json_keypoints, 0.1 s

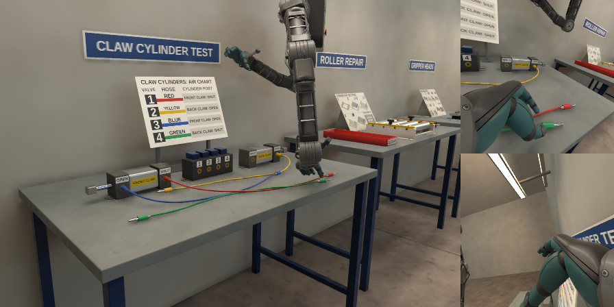R 300 118 497, -34 85 -41, 60 53 60, 96, tips 15 -12 123, 21 106 124, 4 106 125, -13 107 122. L -97 444 43, -47 -53 -71, -71 70 -5, 15, tips 15 -25 124, 15 -68 125, 7 -44 74, -10 -40 66. Base. Camera -112 1824 413, 25 -94 -21, -97 -26 1
{"right": {"points": [340.5, 16.3, 546.4, 265.3, 87.0, 462.0, 334.7, 148.7, 531.6], "thumb": [15.0, -12.1, 123.1], "index": [21.1, 105.7, 124.2], "middle": [4.0, 106.4, 125.3], "ring": [-12.5, 106.7, 121.6]}, "left": {"points": [-40.5, 506.6, 128.1, -109.4, 456.0, 42.1, -84.2, 431.1, 43.9], "thumb": [15.2, -25.5, 124.1], "index": [15.0, -68.1, 125.5], "middle": [6.5, -43.7, 74.5], "ring": [-9.8, -40.0, 65.7]}, "base": [0.0, 0.0, 0.000]}

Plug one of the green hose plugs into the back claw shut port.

{"right": {"points": [340.5, 16.1, 546.3, 265.2, 86.6, 461.9, 334.6, 148.4, 531.5], "thumb": [14.9, -12.0, 123.1], "index": [21.1, 105.6, 124.3], "middle": [3.9, 106.3, 125.3], "ring": [-12.6, 106.7, 121.6]}, "left": {"points": [-36.2, 501.6, 123.6, -109.6, 457.4, 37.8, -85.3, 431.2, 37.9], "thumb": [15.2, -25.6, 124.1], "index": [14.9, -67.9, 125.5], "middle": [5.7, -43.7, 73.7], "ring": [-9.8, -40.1, 65.1]}}
